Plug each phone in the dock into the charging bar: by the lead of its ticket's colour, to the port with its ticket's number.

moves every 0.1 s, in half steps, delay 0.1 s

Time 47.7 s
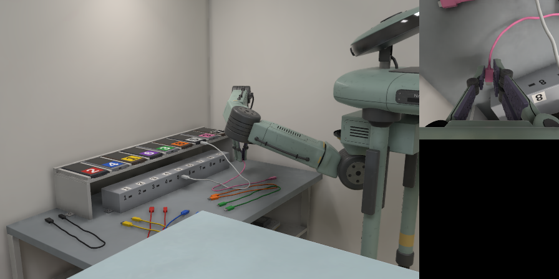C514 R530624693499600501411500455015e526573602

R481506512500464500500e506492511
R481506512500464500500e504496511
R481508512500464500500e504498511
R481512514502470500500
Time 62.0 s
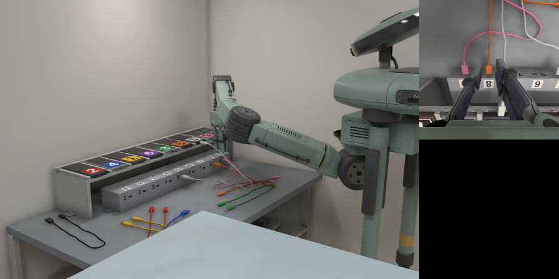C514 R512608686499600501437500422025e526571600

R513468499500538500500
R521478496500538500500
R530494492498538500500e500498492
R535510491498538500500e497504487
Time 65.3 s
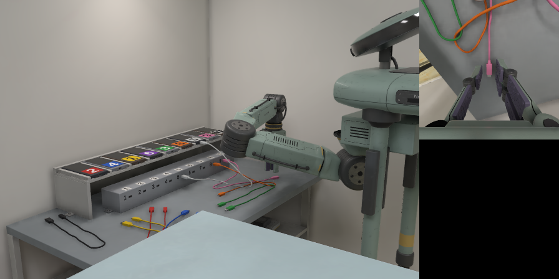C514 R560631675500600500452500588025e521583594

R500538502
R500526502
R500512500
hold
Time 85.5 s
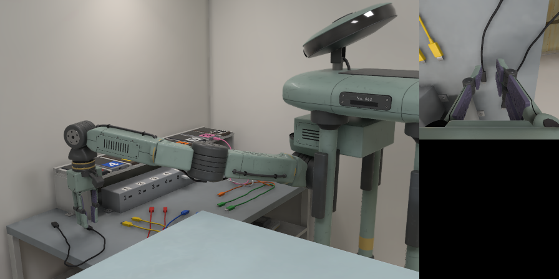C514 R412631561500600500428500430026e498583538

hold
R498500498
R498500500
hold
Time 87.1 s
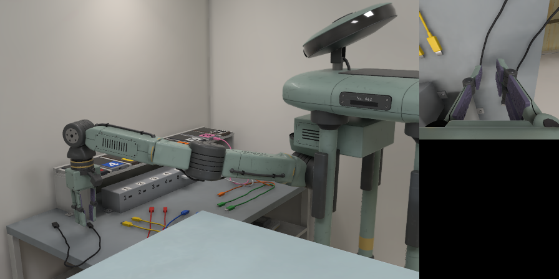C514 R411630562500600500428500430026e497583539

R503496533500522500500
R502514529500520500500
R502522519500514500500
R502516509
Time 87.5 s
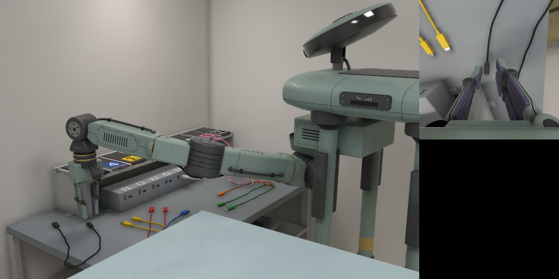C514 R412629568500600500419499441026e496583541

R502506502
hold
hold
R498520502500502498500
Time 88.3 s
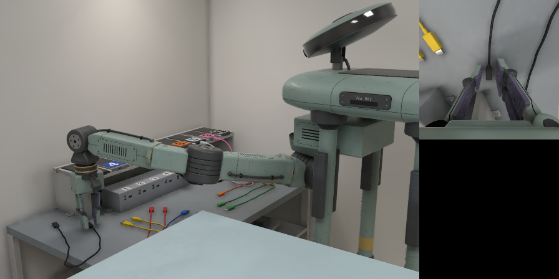C514 R411638569500600500418500443026e496587540

hold
hold
R500500500502500500474
hold
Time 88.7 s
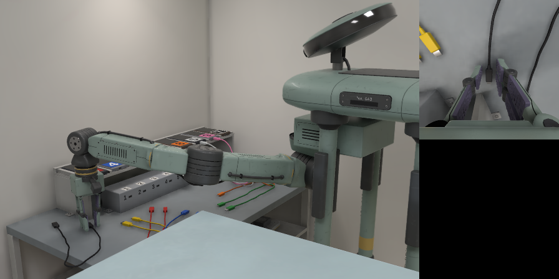C514 R411638569500600500418500443025e496587540

hold
hold
hold
hold
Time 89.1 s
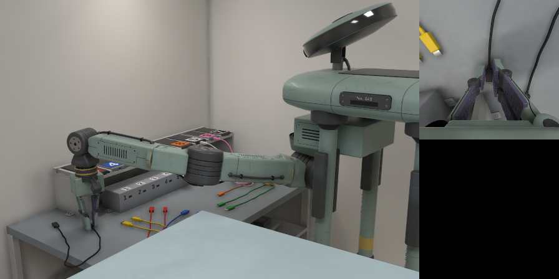C514 R411638569500600501418501443012e496587540

hold
hold
R503470497
R507440495
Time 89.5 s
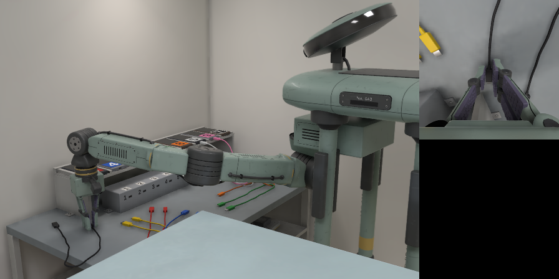C514 R411636569500600501418501443012e496586540

R526418502
R545414510498496500500e527450481
R566420516e540448466
R581432521500496498500e546456457
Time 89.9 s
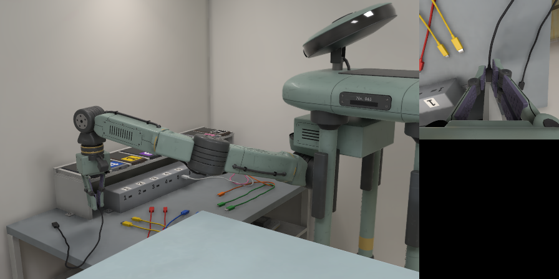C514 R418620570499600500419499442012e499579537

R586442520502496498500e546462457
R590444521500496498500e547464461
R592444520500496498500
R592444520501494496500e537482469
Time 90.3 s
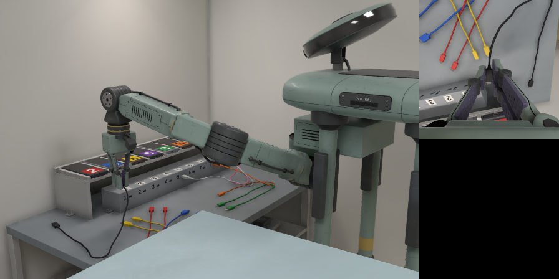C514 R437607575499600500420499440012e510570528

R590444521e528492473
R589444523500496498500e523494478
R588446527500496498500e518498483
R587448531501496496500e508502491
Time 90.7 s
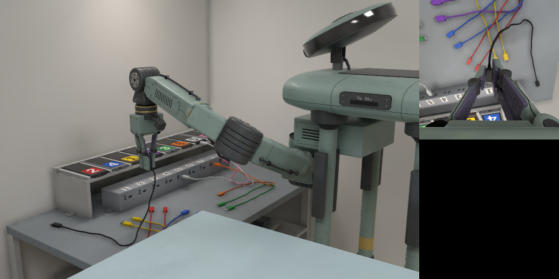C514 R459593581499600500423499437012e518566521

R584450536500494498500e504496499
R584454547e501490506
R583468561500496498500e488492516
R574488573501496496500e476498526
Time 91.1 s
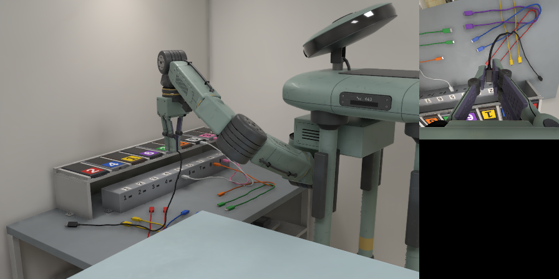C514 R476584589499600500425499434012e519565521

R564504581501496496500e466502536
R558510590500496498500e462498543
R554514593500496498500e458496552
R549516596502496498500e461492559
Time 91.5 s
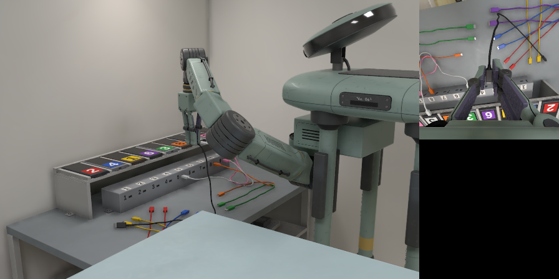C514 R491585609500600499427499432012e511564531

R542518599502496500500e468482563
R538516598502496500500e466484571
R538516600502496498500e467486579
R536516602502494498500e474480582
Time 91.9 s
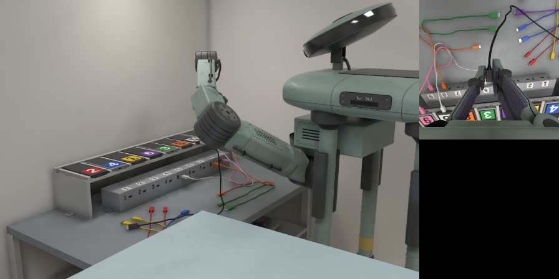C514 R500589631500600499429500429012e503560547

R534516599e471492588
R536516602502496500500e467506597
R534516601502496500500
R534516599502496500500e483504599
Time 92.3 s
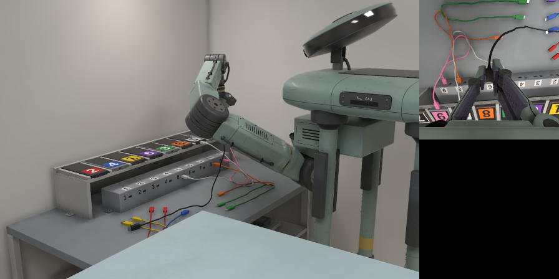C514 R507592650500600500431500427012e499559562

R534514599502496500500e484514603
R534516601502496500500
R536518602502494500500
R534516599e507512600
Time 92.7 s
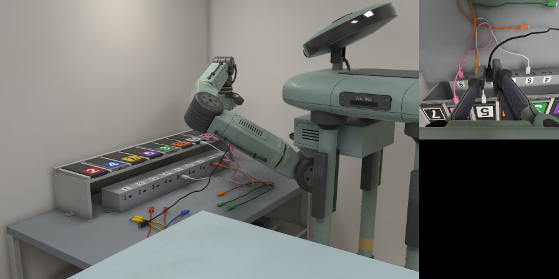C514 R515596675500600499434499425012e497560591

R534514599502496500500e508526604
R536518602502496500500e519520604
R534518599502496500500e529510592
R534518601502496500500e538508592
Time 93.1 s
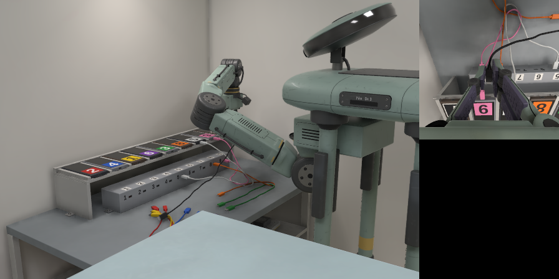C514 R522599694500600499436499423012e499563608

R530522600502496500500e542512589
R524524597502496500500e545516585
R504524579502496500500e538518563
R485522560
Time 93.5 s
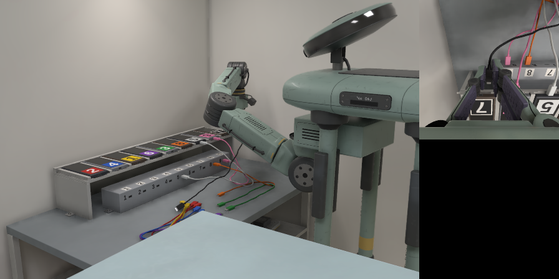C514 R528604717500600499439499421012e511567632

R483512531
hold
R496500499
hold
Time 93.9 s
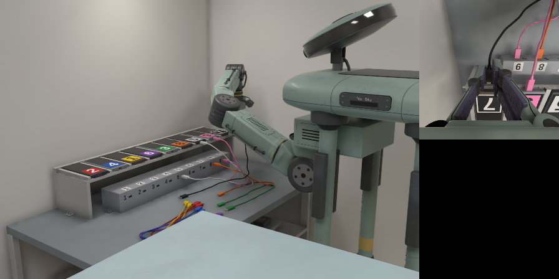C514 R526606721500600500439500421012e513569635

hold
hold
hold
R495500505500498500500
R490500508
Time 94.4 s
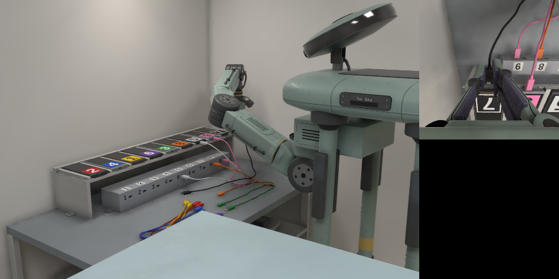C514 R526606721500600500439500421012e512569635

R488502510
R488502508
R490500508
R490498508
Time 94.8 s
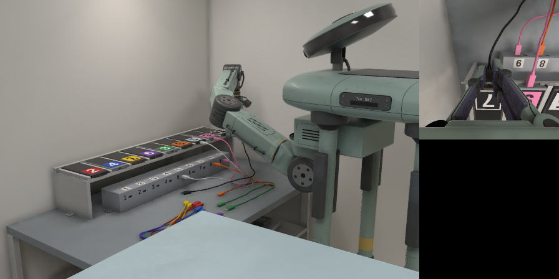C514 R524606723500600500440500420012e513569636

R490500508
R490500508
R488498510502500502500
R486500509
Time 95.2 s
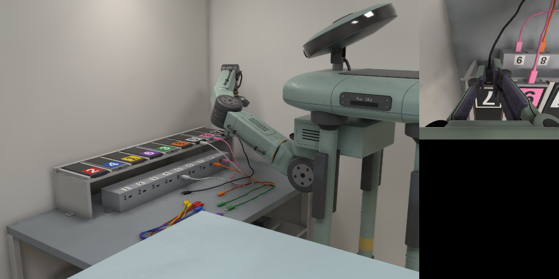C514 R522606724501600499440500420012e515570638

R488500508
hold
R498500502
R503500497
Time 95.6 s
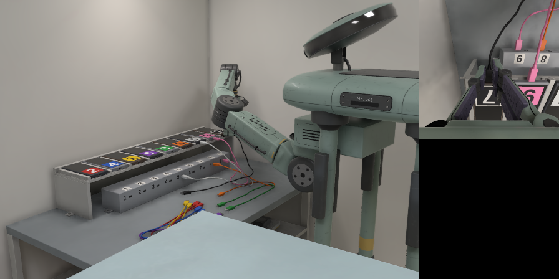C514 R521606724500600499440499420012e515570638

R505498495
hold
hold
hold
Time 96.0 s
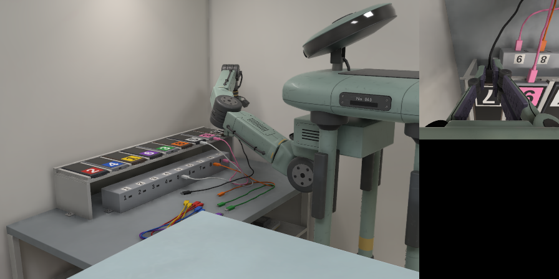C514 R522606724499600500440500420012e514570637

R502500498500500500510
hold
hold
hold
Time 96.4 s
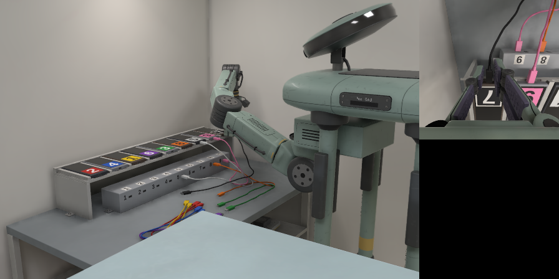C514 R522606724499600500440500420022e514570637

hold
hold
R498478479500494498500e492482480
R496460452500488498500
R481464426502478500500
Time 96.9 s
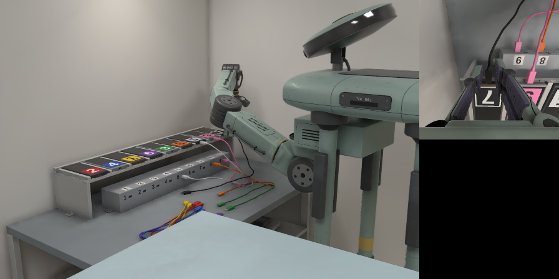C514 R522603721500600500442500418022e512567632

R462482412502470498500
R451494406501468496500e448486401
R448496401500466498500e457484397
R447498403500466498500e465488396
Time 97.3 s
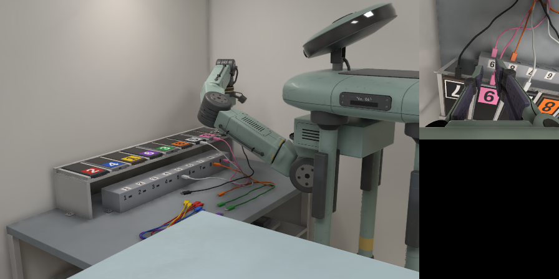C514 R514599702500600502461502408022e501563611

R447502403500466498500
R447510405500466498500
R449520405500466498500e479506397
R448532407500466498500e485508397
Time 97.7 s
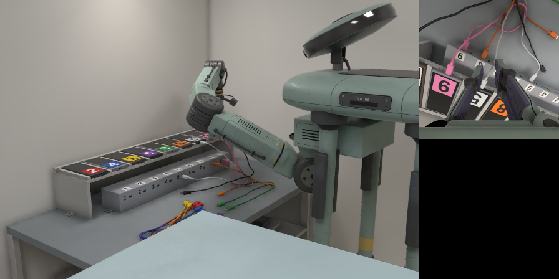C514 R504600683500600504483504402022e496563594

R451542412500468500500e490514402
R451548414502468500500e494520403
R452548416502468498500e501522408
R455546415500466498500e507522411
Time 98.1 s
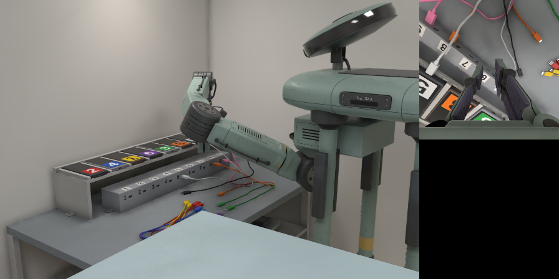C514 R493609663499600506508506400022e494566571

R453550414500466500500e511522412
R454552417502468502500e516520417
R461554426502470500500
R483556455500476500500
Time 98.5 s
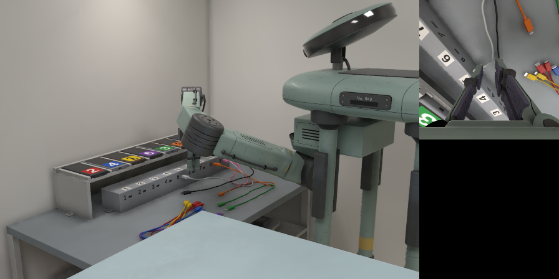C514 R483620645497600507533507406022e496571552

R503556484500482500500
R510534500
hold
hold
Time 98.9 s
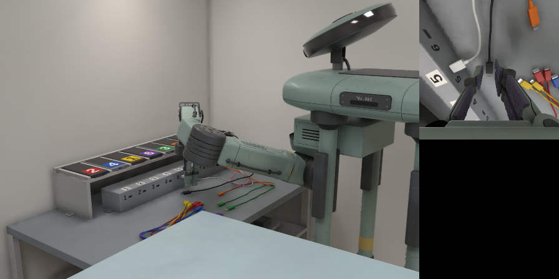C514 R481630639496600507545508411022e497575545

hold
R500518502500498500500
R499536504
R499536504e496510501
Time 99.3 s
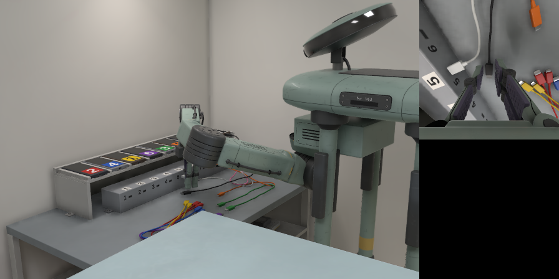C514 R481634639496600507546508412022e496577545

R500526502
hold
R500504500
hold
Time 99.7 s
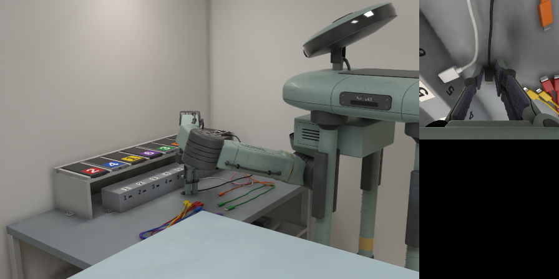C514 R481638639496600507546508412022e496578546

R500500500500500500478
hold
hold
hold
hold
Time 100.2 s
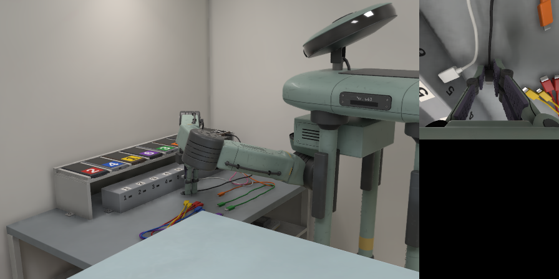C514 R481638639496600507546508411016e496578546

hold
hold
hold
R504470499
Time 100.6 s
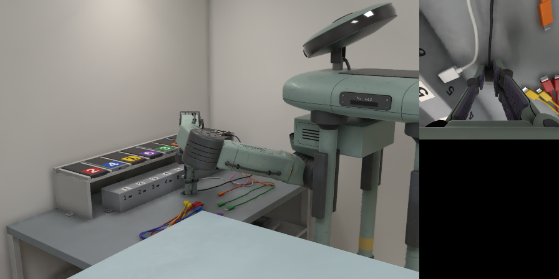C514 R481638639496600507546508412015e496578546

R508440500500502500500
R514430503500514500500
R518442512500528500500e503478513
R521456525498536500500
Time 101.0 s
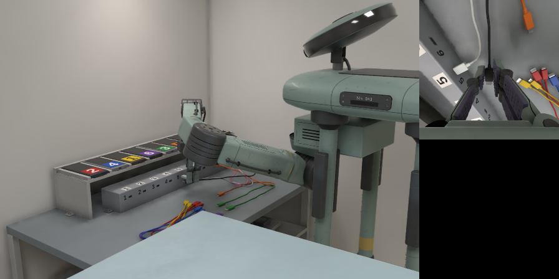C514 R484625640497600508536508407015e497573546

R525462534498540500500
R528474541500538500500
R532480544500538500500
R535484546500538500500e488494545
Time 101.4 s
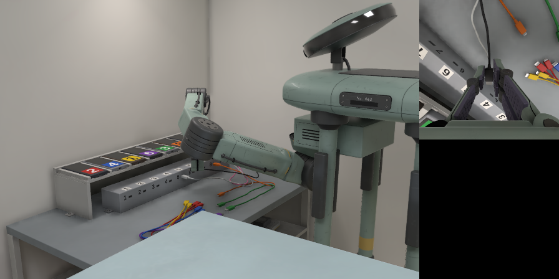C514 R489618648499600508511508401015e495572553

R534486544502538500500
R535484544502538500500
R535486544500538500500
R535488544500538500500
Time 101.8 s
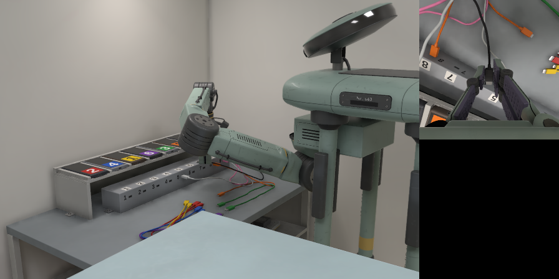C514 R497615657501600508482508402015e492572563

R535492544500538500500
R534504540502536500500e494504546
R533518538502538500500
R521538527500536500500
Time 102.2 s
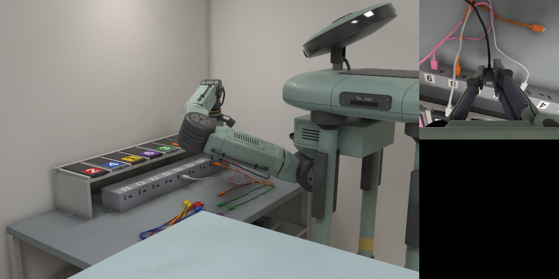C514 R505615668503600507452508413015e490574576

R504556517500530500500
R486556519502516500500
R475544521500506500500
R481524514e498506510
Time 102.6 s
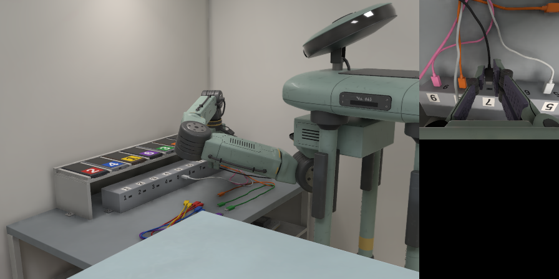C514 R504626672504600507440508421015e488580579

hold
R500500500502498502500
R500500500
hold
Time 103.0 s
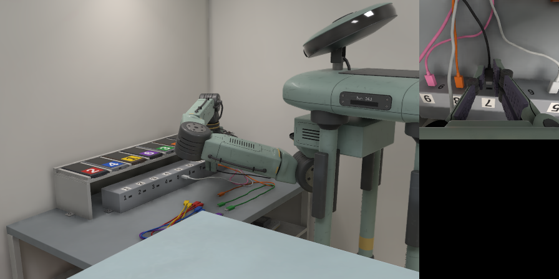C514 R503628673503600507440508421015e488581580

hold
hold
R493500503500500498500
R488500508
R488500510
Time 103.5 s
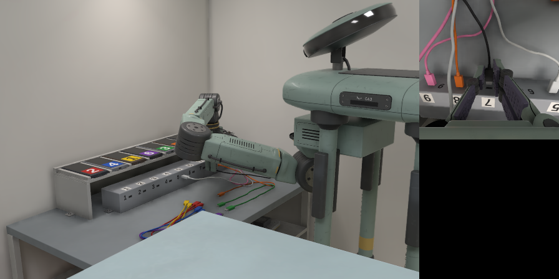C514 R502628673504600507440508421015e488581580

R490500508502502500500
R488500508
R486500509
R483500513
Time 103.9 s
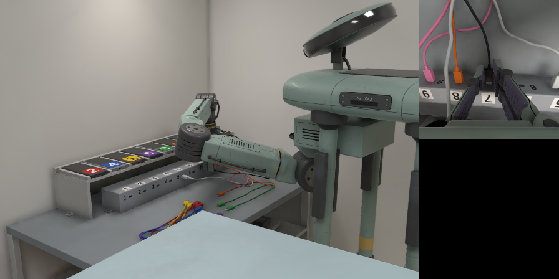C514 R500628675505600507439509421015e487582582

R483500515502498502500
R483500513
R490500508
R495500503
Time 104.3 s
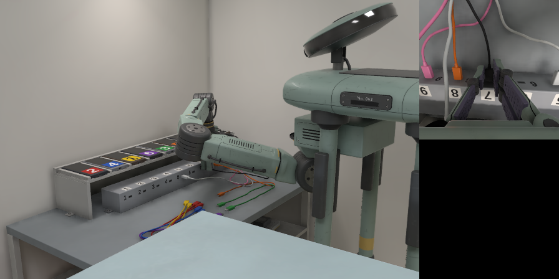C514 R498628676506600506439508421015e487582584

R502500498
R503500497
hold
hold
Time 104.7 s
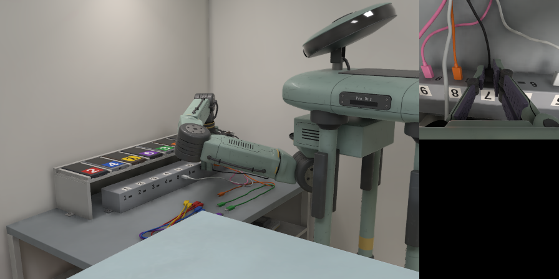C514 R499628676504600508440509421015e487582582

R500500500
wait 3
R500500498500500500510
hold
hold
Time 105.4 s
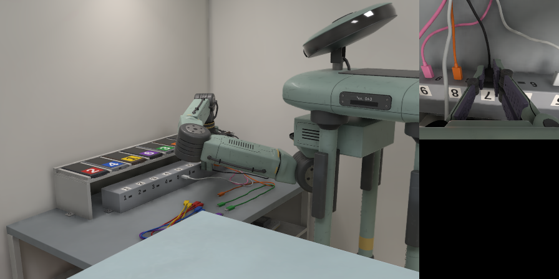C514 R499628676504600508440509421016e487582582

hold
hold
hold
R511472494
R519442486
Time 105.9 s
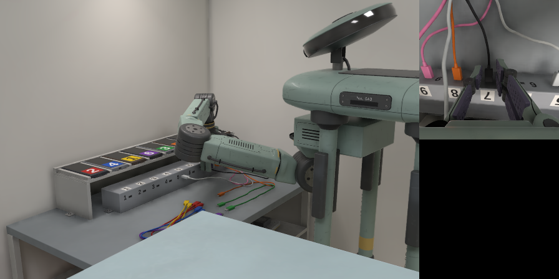C514 R499627675504600508440509421025e488581582

R515426487500494500500
R508424491498486500500e515454499
R505444487498476500500e516456493
R507464479498468502500
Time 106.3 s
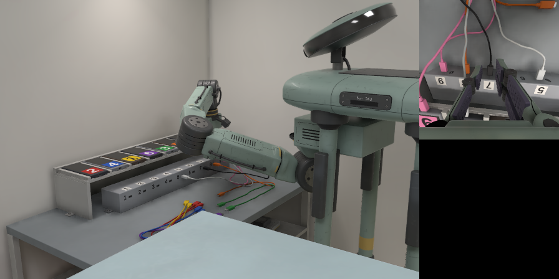C514 R502613673504600508444509418025e489575581

R506486471498464502500
R507500467498462500500
R508512465498462500500
R508516465498462500500e508486463
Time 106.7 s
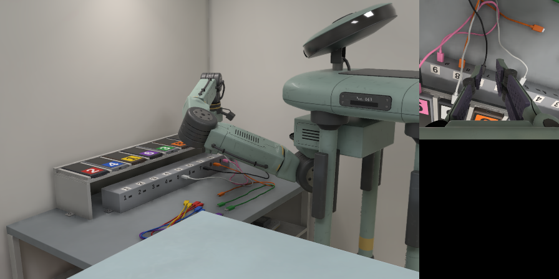C514 R503609667501600507467507406025e492570576

R509518467498464500500
R509520465496464499500e500506471
R507520467496464499500e493524474
R507520467498462500500
